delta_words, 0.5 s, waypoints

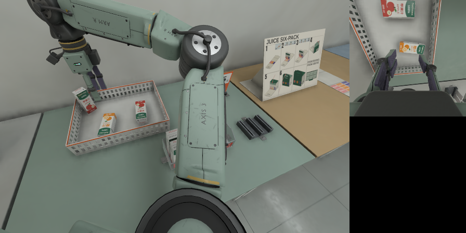R -277 310 406, 1 100 -1, 22 -1 -98, 55. Base. Head 15 48. Camera 1323, 0 74 67, 100 0 0

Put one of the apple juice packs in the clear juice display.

R left 111 down 22 away 71 tipaway 1 cw 38 B500500500 E500499
